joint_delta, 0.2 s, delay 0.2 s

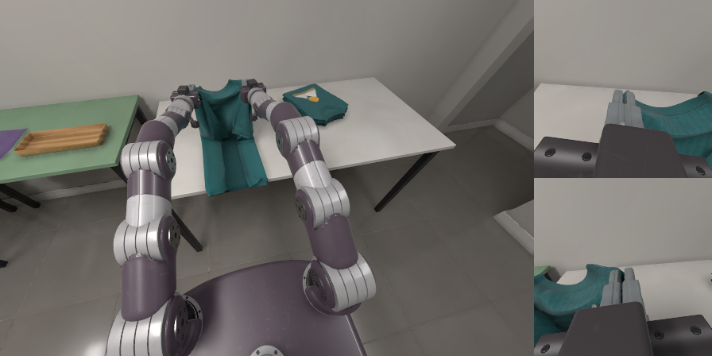R joints -4 56 1 56 -15 -19 14, 829 -116 1104, 98 15 -8, 15 -99 0, 6. L joints -4 63 -8 56 -21 -18 20, 837 103 1104, 98 -19 -8, -19 -98 0, 3. Torso joints 631. Base. Camera 18 -17 1500, 60 -14 -79, -23 -97 0

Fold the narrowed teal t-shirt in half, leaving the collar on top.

R493436555594576407426496 L494429548619615401387499 B500500500
